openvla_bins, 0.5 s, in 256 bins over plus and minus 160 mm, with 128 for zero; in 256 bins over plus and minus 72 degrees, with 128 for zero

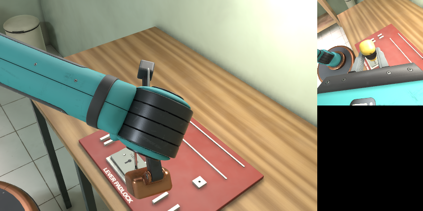R -52 27 663, -21 1 98, 96 -18 21, 33. Camera 641, 0 -76 -64

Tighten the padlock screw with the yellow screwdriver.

127 128 128 128 145 142 53
